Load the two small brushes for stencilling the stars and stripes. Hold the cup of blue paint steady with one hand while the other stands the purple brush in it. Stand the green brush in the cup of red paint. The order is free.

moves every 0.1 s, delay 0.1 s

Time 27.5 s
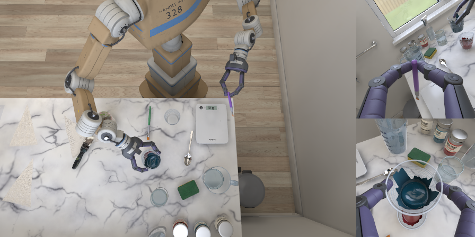C576 R476731264567564463452499412069t500455646i500540642e401699333 L552708326471521407416541535005t500510646i500488646e582712444

R536492536500481500500 L500487496501499504500
R536493534500482500500 L499475490503498509500i500508497
R537494533500482499500 L498462485506497514500
R539495532501482499500e513490483 L498451482507496518500
R539496532501483499500e516491482 L499447479509495522500
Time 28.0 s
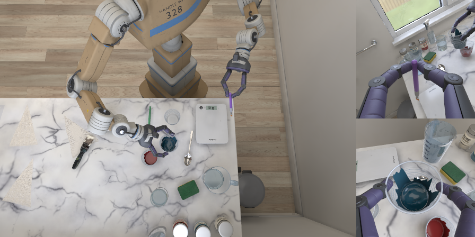C576 R493729279575564484479499402069t500455646i500540642e406697327 L551697321471522407410527534005t500510646i500488646e581705434

R540497531500483500500 L499449477510494525500
R541499529500484500500 L498465477511494527500
R542500528500486499500e531500484 L497481479511494528500
R541502527500490499500e530503488 L498501484511494526500
R538502524500494500500 L499514490509494522500
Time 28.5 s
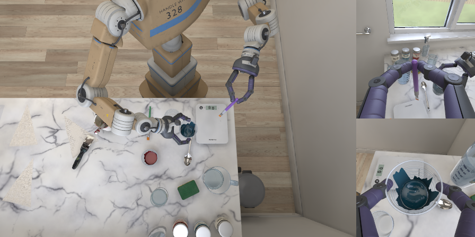C576 R514729294576565504506500400069t500455646i500540642e419696319 L550680308469526409406478526005t500510646i500488646e575692419

R535502522 L499513496506496514500
R529501517
R523501513 L500499502500499500500
R517501509
R508500506
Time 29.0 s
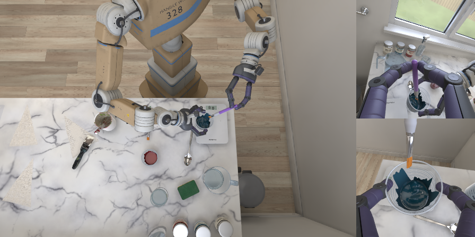C576 R531731303576565507510500400069t500455646i500540642e431701318 L550684306469528409410461519005t500510646i500488646e572693418

R503499503
hold
hold
hold
hold
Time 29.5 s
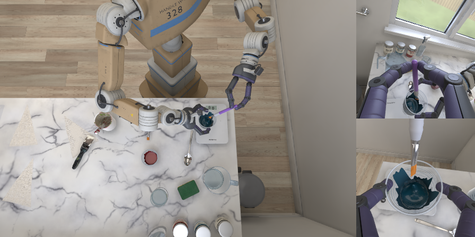C576 R532732303576565507510500400069t500455646i500540642e432701319 L550684306469528409410461519005t500510646i500488646e572693418

hold
R499499501
hold
hold
hold
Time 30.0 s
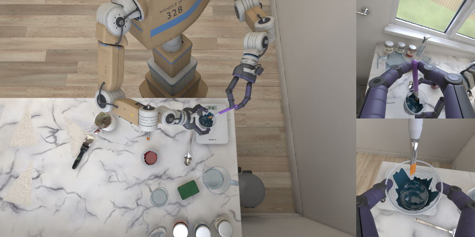C576 R531732303576565507510500400069t500455646i500540642e432701319 L550684306469528409410461519005t500510646i500488646e572693418

hold
L497510502
L495523502e498510506
L494534502
L493538502
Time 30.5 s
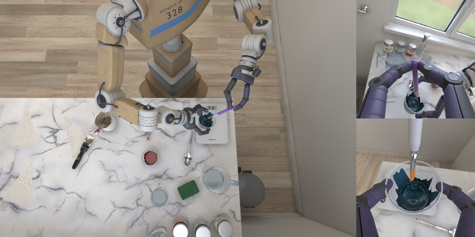C576 R532732303576564507510500400069t500455646i500540642e432701319 L549692306469528409410461519005t500510646i500488646e571697421

L493537502
L494530502
L496522502
L497517502t500496498i500505498
L498507502t500499499i500502499
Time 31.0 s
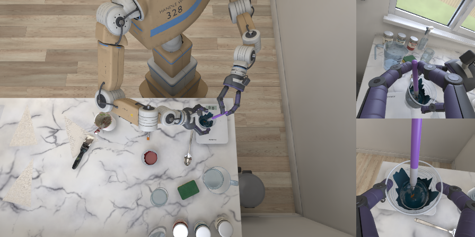C576 R531732303576565507510500400069t500455646i500540642e432701319 L546707306469528409410461519005t500510646i500488646e567704424

L499502502t500501500i500499500
Lt500503500i500497500
Lt500505500i500495500
Lt500513500i500489500
Lt500511500i500493500
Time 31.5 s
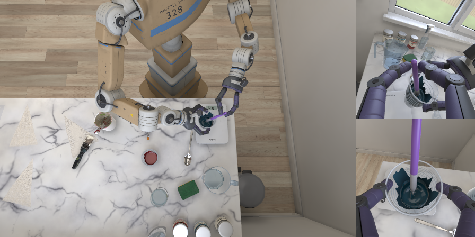C576 R532732303576565507510500400069t500455646i500540642e432701319 L546709306469528409410461519017t500516646i500483646e567704424

Lt500507500
hold
hold
hold
hold
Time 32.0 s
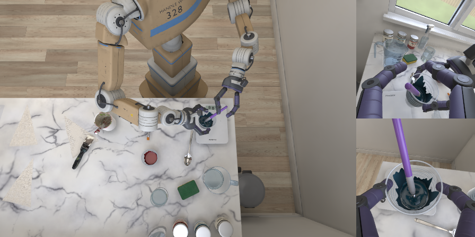C576 R532732303576565507510500400069t500455646i500540642e432701319 L546708306469528409410461519029t500523646i500478646e567704424

hold
L503495513t500503499i500496500
R498498501 L507491525
R491500494500503500500t500504500 L512488536t500503500e515513521
R481501486500506500500 L514485543
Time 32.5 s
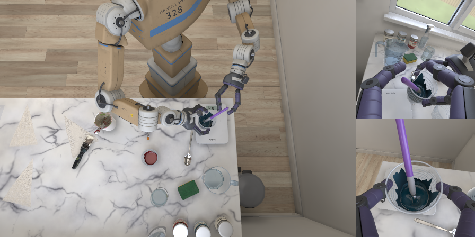C576 R531732302576565507509500400069t500455646i500540642e430701319 L548706311469528409410461518034t500526646i500475646e570708430

R469500479500509500500i500494500 L515483547
R461497476500511500500 L513482546
R458494475500513500500 L511485539
R458491475499514500500 L510488531
R458490476499514500500 L506492518
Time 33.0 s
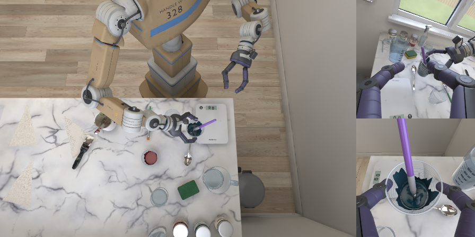C576 R513731290576564493491500400069t500454646i500540642e413697322 L555699332470528409410461518036t500527646i500474646e578713441

R458491477500514500500
R458492476500515500500
R458493475500516500500
R460495474500516500500
R461497472499516500500
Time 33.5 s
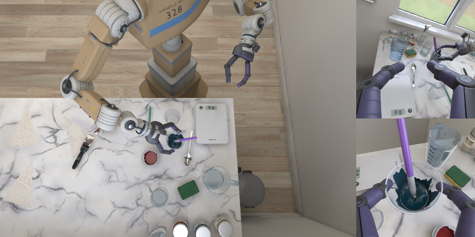C576 R492728276572564473465500406069t500454646i500540643e399691329 L555698335469528409410461519036t500527646i500474646e579713442

R463500471499516500500
R464502470500516501500
R465505468500516501500
R467508466500516500500
R469511466499516500500
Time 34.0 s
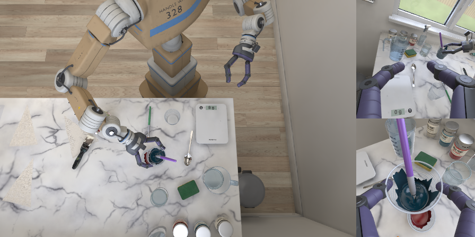C576 R472730259562564455441500419069t500454646i500540643e396693333 L556698335469528409410461519036t500527646i500474646e579712442

R472514466499515501500
R474517466500515501500
R475518465500515500500 L501499502
R477520465499515500500
R479523465499515501500
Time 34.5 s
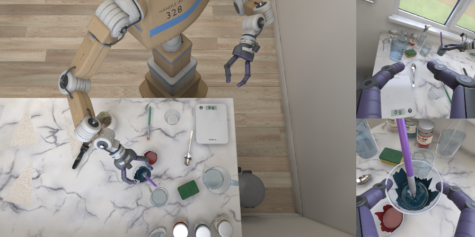C576 R458739240548564440422501438069t500454646i500540643e401695331 L556698335469528409410461519036t500527646i500474646e579713442

R482525466499515501500
R484527466499515500500
R487528468500514500500
R489528471500514501500
R493527478499514501500
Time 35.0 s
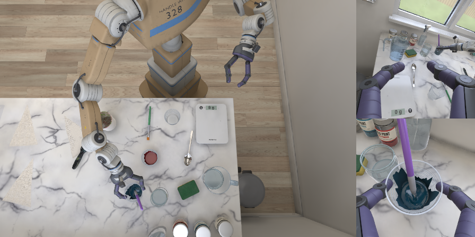C576 R447755219529565430408500462069t500454646i500540643e415699323 L556698335469528409410461519036t500527646i500474646e579713442

R496525486499512501500
R499521494499508500500
R501515499t500503499i500495499
R502507502t500501500i500498500
Rt500499500i500501502
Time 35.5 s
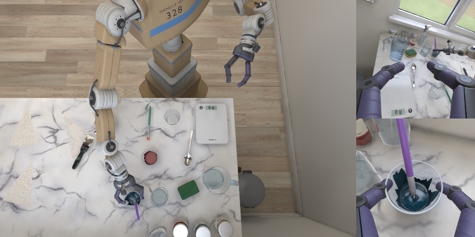C576 R446766215521564426404500473070t500454646i500540642e426701320 L556698335469528409410461519036t500527646i500474646e579713442

R500498503500500501500t500497500i500503504
Rt500495500i500505504
Rt500492500i500510502
Rt500496500i500508501 L500498502
R501497503
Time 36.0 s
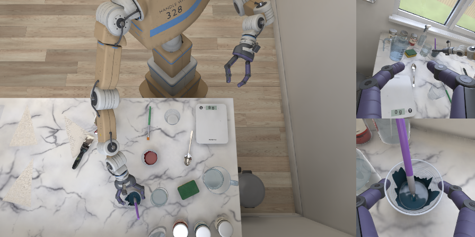C576 R446766215520564426404500473084t500448646i500548647e426701320 L556698335469528409410461519036t500527646i500474646e579713442

hold
hold
hold
hold
hold
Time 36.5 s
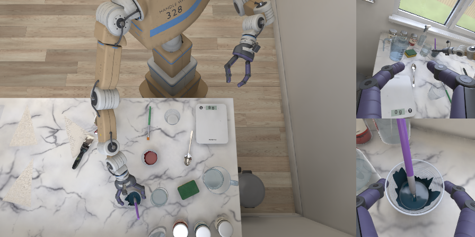C576 R446766215520564426404499473087t500448646i500551647e426701320 L556698335469528409410461519036t500527646i500474646e579713442

hold
R500496503
hold
hold
R500497503
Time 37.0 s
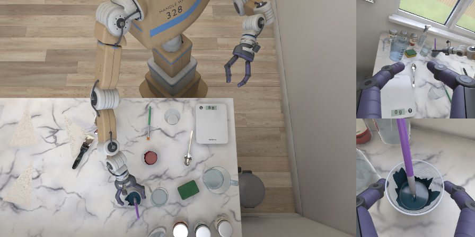C576 R446766215520564426404499473087t500448646i500551647e426701320 L556698335469528409410461519036t500527646i500474646e579713442

hold
R499496505
R497489512
R495481521e467506518
R493475529499496505500
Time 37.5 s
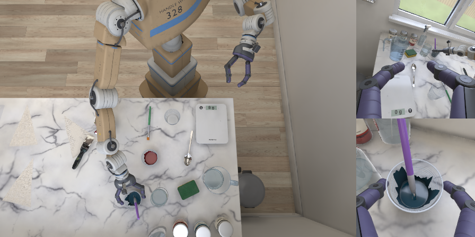C576 R445763217520564426404499473087t500448646i500551647e418703325 L556698335469528409410461519036t500527646i500474646e579713442

R493473531498492511500t500509499i500495500
R497475529497487517500t500515492i500489494
R501479527497484521500t500514491i500488494
R503484526497482523500i500487487
R504487526497481524500t500510491i500488488
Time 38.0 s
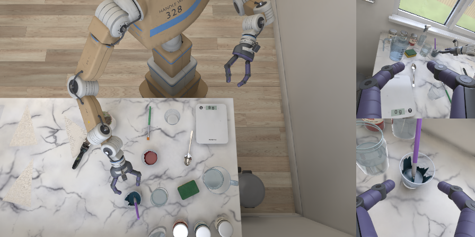C576 R444753232517566427414474456061t500462638i500540642e401697332 L556698335469528409410461519036t500527646i500474646e579712442

R505490528497481525500t500509492i500489490
R506492530498481524500i500490495
R507493532498481523500i500491499e488476496
R508495533498481523500t500502500i500495500
R508497536499480523500t500503500i500495500
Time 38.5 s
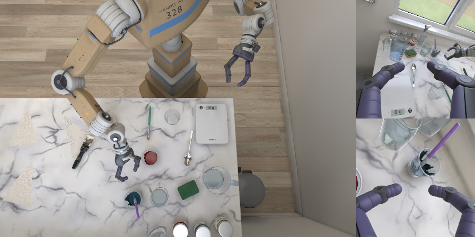C576 R447749246513569429452442435036t500472630i500524631e393685331 L556698335469528409410461519036t500527646i500474646e579712442

R508498537499480523500t500506500i500496500
R508499539499480522500t500504499i500498499
R508501542500480522500t500504499i500496498
R507503543500480522500t500503500i500499500e503489493
R508504545500480523500t500503501e504498493
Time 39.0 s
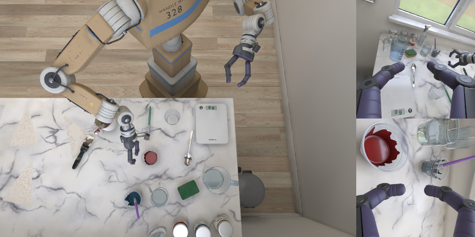C576 R451750266509573432503432427025t500478629i500519629e392677329 L556698335469528409410461519036t500527646i500474646e579712442

R507505547500479522500t500501500i500497500e505508499
R507506545501480520500t500501500i500500501e506522505
R505506537501484516500t500501499i500496499e507527507
R504503524500490511500t500501500i500501500e509528506
R504504519501493508500i500501500e511538511
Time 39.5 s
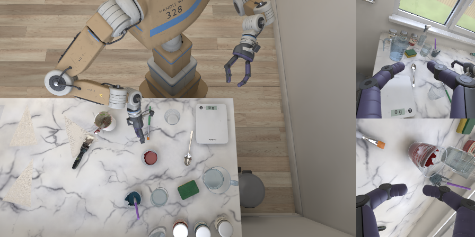C576 R455753287505575434549441436020t500480629i500517630e394685330 L556698335469528409410461519036t500527646i500474646e579712442

R506503518501493507500e516566535
R506502517500492506500e523584565
R500505523500492509500e528580584
R498509535500488515500e520549572
R501511546501482520500e503515541
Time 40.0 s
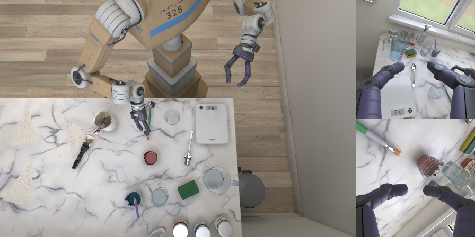C576 R457755296505577436565449444021t500481630i500519630e404717359 L556698335469528409410461519036t500527646i500474646e579713442

R505513550501479522500e491496511
R506515549502478521500e490491494
R505517545502478520500e494492486
R503518539503478520500e501496485
R502520529503477520500e506500487
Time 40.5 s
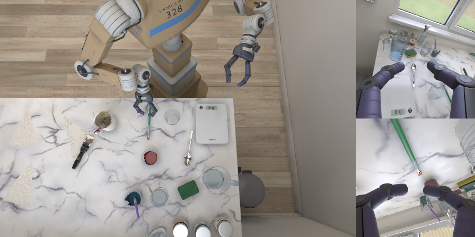C576 R460763320500579439595480475021t500481630i500519630e401715358 L556698335469528409410461519036t500527646i500474646e579712442

R502518519503480517500e507501487
R501510510502488509500e504500491
R500503504501496503500e501499496
hold
hold
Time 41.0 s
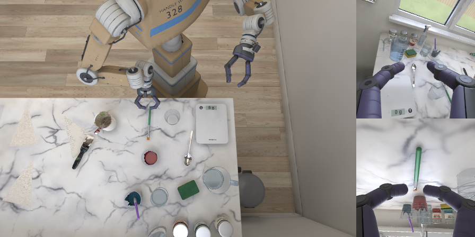C576 R460769326498581441600500497021t500481630i500519630e403715355 L556698335469528409410461519036t500527646i500474646e579712442

hold
hold
R500500501
hold
hold
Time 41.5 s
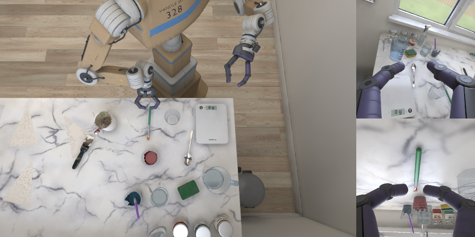C576 R460770326498581441600500497021t500481630i500519630e403715354 L556698335469528409410461519036t500527646i500474646e579712442

R500499501
hold
hold
R501506498
R502516494500499500500e512495473
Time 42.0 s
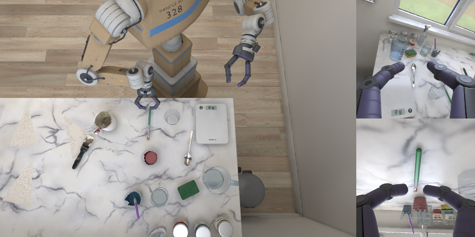C576 R460770326498581441600500497021t500481630i500519630e404715353 L556698335469528409410461519036t500527646i500474646e579712442

R501522492e518492462
R500524493e524492461
R499521497e524495470
R499516500e521496478
R499509501
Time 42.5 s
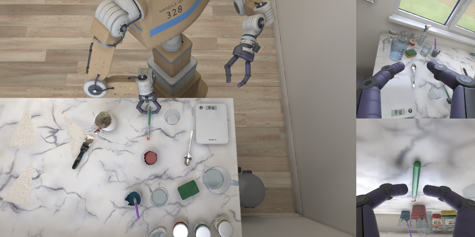C576 R461781323499581441600500498021t500481630i500519630e415712336 L556698335469528409410461519036t500527646i500474646e579712442

hold
R499500502
Rt500502501i500498501
Rt500504501i500496501
hold
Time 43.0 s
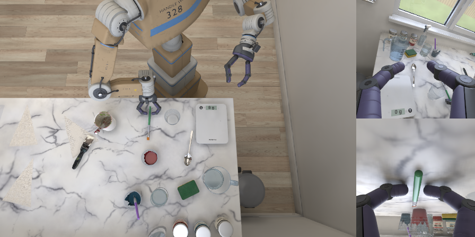C576 R460783323499581441600500498020t500482630i500519630e416711335 L556698335469528409410461519036t500527646i500474646e579712442

Rt500504500i500495500
Ri500495500
Rt500503500i500495500
Ri500496501
R501499502t500503501i500496501
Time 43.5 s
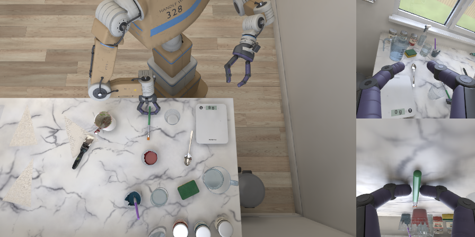C576 R460783323499581441600500498009t500487629i500512630e416711335 L556698335469528409410461519036t500527646i500474646e579712442

Rt500503501i500496501
Rt500499500i500499500
Rt500502498i500494496
Rt500506496i500489493
Rt500508495i500487491
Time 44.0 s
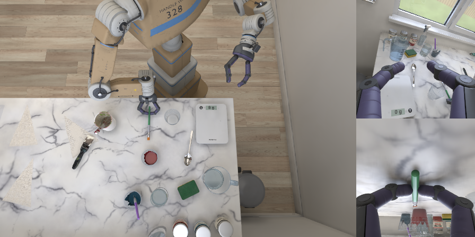C576 R460783323498581441600500497005t500488629i500510630e416711335 L556698335469528409410461519036t500527646i500474646e579712442

Ri500487493
R500497502t500508495i500486492
R501496502t500508496e498497499
R501495502t500507497i500489494e497496497
Rt500504498i500493496
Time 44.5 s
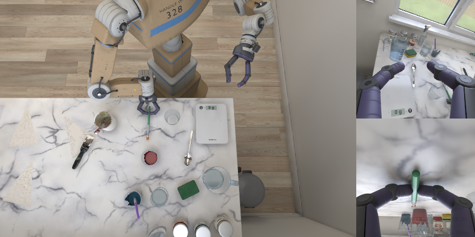C576 R460782323498581441600500497005t500488629i500509630e415711335 L556698335469528409410461519036t500527646i500474646e579712442

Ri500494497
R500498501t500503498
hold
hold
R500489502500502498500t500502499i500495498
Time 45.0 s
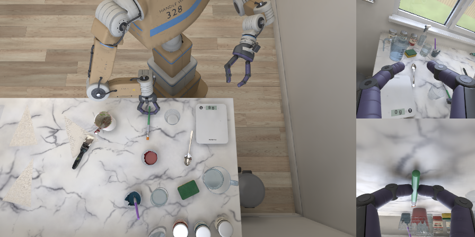C576 R460782323499581441600500498005t500488629i500510630e415710334 L556698335469528409410461519036t500527646i500474646e579712442

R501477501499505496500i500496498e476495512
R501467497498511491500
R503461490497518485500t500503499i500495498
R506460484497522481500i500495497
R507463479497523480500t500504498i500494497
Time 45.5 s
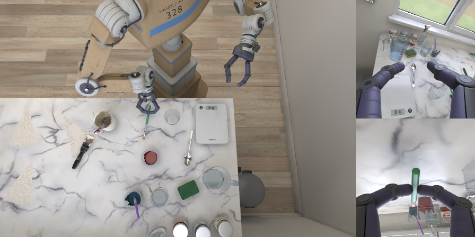C576 R461768320499580440596484478005t500488630i500509631e402706341 L556698335469528409410461519036t500527646i500474646e579713442

R509465477497523480500
R509466475497523479500t500505498i500493496
R509468474497522479500
R510469472497522479500t500504498
R511470471497522479500
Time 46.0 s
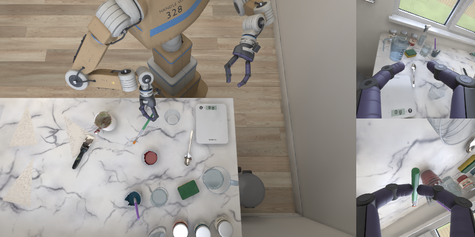C576 R466752306502577437568453444004t500488630i500509631e398707348 L556698335469528409410461519036t500527646i500474646e579712442

R511471470497522478500
R511472470498522478500
R510473470498522478500
R510474471498522478500
R510474470498522478500
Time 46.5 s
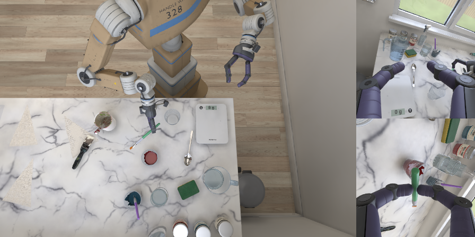C576 R471739290506574433520434428004t500488630i500509631e409718352 L556698335469528409410461519036t500527646i500474646e579712442

R510477471499521478500
R510478471499521477500
R509480473499520477500
R509482475499520477500
R508485477500520477500
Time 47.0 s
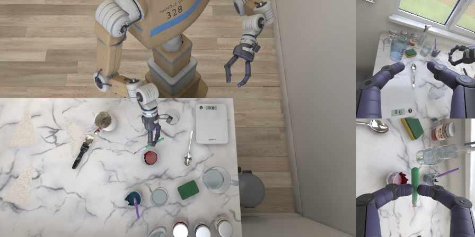C576 R476728275509571430465436431004t500488630i500509631e423722347 L556698335469528409410461519036t500527646i500474646e579713442

R508488479501520477500
R506493483501520477500
R504499487500519477500
R502502493500514483500
hold
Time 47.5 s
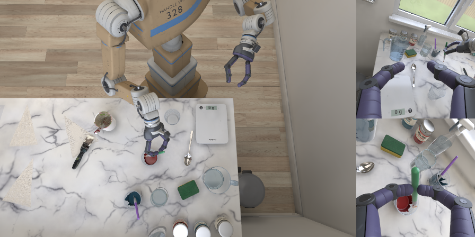C576 R479725264513567427421463452004t500488630i500509631e428722344 L556698335469528409410461519036t500527646i500474646e579713442

Rt500503498i500495497
Rt500502498i500497498
hold
R499507501
R497520501t500502499
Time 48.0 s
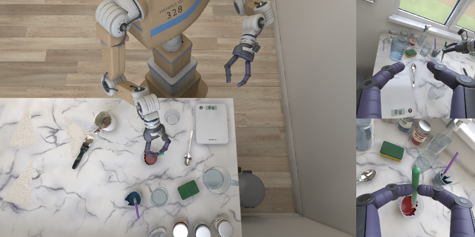C576 R480726264513567427420464453005t500488630i500509631e428722345 L556698335469528409410461519036t500527646i500474646e579713442

R496532501
R495539501
R495539501
R495535502e497505517
R497526502e498502511
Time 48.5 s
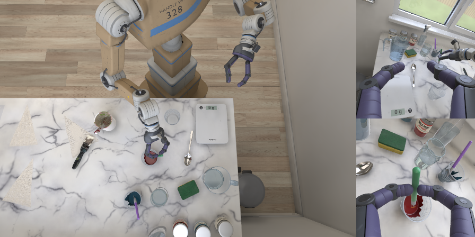C576 R477744264513567427420464453005t500488630i500509631e425725354 L556698335469528409410461519036t500527646i500474646e579713442

R498520502i500497499e499502508
R499511501t500501500i500499500e501502504
Rt500499500i500501500e501501501
Rt500497500i500503500
Rt500495500i500505500
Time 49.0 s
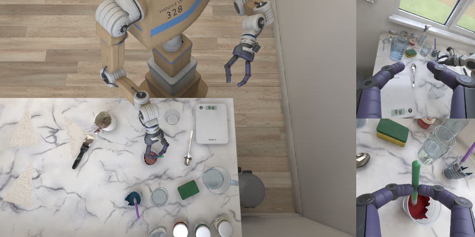C576 R477752264513567427420463452005t500488630i500510631e425726356 L556698335469528409410461519036t500527646i500474646e579712442

Rt500490501i500512500
hold
Rt500494500
hold
hold
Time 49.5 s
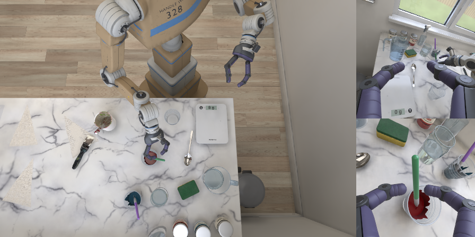C576 R477751264513567427420463452027t500478630i500521631e425726356 L556698335469528409410461519036t500527646i500474646e579712442

hold
hold
hold
hold
R498490510t500497500i500503500
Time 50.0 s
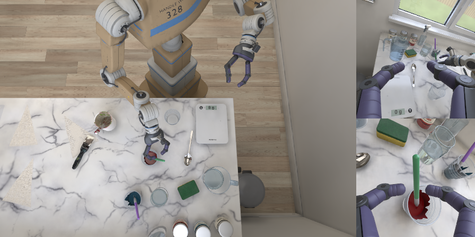C576 R477751264513567427420463452028t500477630i500522631e425726356 L556698335469528409410461519036t500527646i500474646e579712442

R496481520
R492470527i500503500
R488463530
R483457525
R479456518
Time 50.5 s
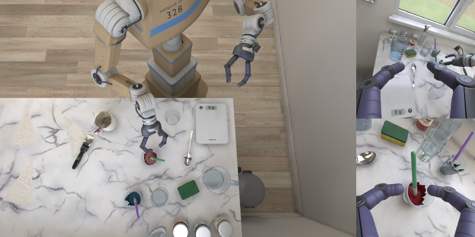C576 R473739274513567427420463452034t500474630i500525631e411719352 L556698335469528409410461519036t500527646i500474646e579712442

R480460510
R484469505
R490482501
R495492501
hold
